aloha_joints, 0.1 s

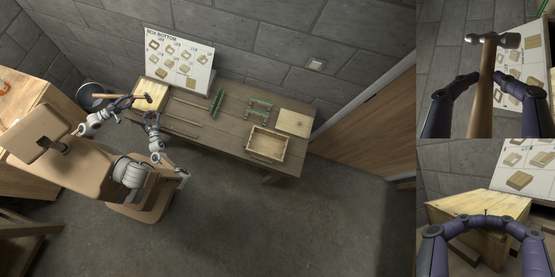R joints 17 33 -76 102 39 -2 118, 426 -70 83, 82 57 0, 57 -82 0, 0, tips 0 -7 130, 0 5 131. L joints -2 2 -41 125 3 -22 -2, 400 -27 265, 78 -61 16, 12 -10 -99, 15, tips 0 17 145, 0 -15 146. Torso joints 512. Base. Camera -16 -629 1385, 29 12 -95, 35 -94 -1
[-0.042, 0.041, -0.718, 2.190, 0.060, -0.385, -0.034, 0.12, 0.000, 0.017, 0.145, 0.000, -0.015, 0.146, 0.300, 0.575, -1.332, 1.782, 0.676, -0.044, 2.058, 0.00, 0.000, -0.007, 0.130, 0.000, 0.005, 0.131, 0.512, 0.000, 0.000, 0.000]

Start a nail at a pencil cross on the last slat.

[-0.047, 0.051, -0.714, 2.197, 0.057, -0.371, -0.023, 0.00, 0.000, -0.011, 0.130, 0.000, 0.023, 0.122, 0.298, 0.574, -1.333, 1.779, 0.676, -0.042, 2.057, 0.00, 0.000, -0.004, 0.128, 0.000, 0.000, 0.128, 0.512, 0.000, 0.000, 0.000]
